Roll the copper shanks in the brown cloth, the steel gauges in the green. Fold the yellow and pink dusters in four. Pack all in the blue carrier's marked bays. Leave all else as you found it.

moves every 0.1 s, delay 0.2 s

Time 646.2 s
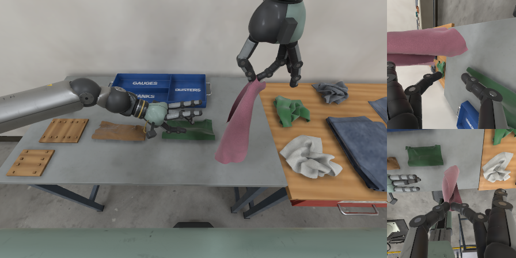C555 R538558331500600500600500500000t500489643i523588641m500505644r477578645e594482279 L496615337586551498449586496037t500529645i523398629m500474647r477398630e376563290 E500554

L509497501485491498500
L509497500485491498500
L509498500485491498500
L509498500486491498500
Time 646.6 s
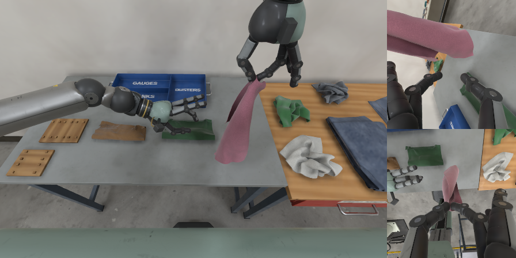C555 R538558331500600500600500500000t500489643i523588641m500505644r477578645e594482279 L500614338587549499453583469035t500527645i523398629m500474647r477398630e377566292 E500554

L509498500487491497500t500499500m500501500e503504502
L508498500487491497500t500497500i500501501m500505499
L508499499486491497500t500499500i500499500m500501500
L509499499485491497500
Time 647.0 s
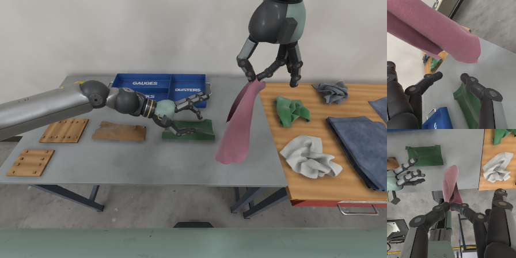C555 R538559331500600500600500500000t500489643i523588641m500505644r477578645e594482279 L503613338589546500462575446035t500527645i523398629m500474647r477398630e379568292 E500554

L509499500484491497500
L509498501485490496500
L509498500485490496500
L509499499485491497500i500498498
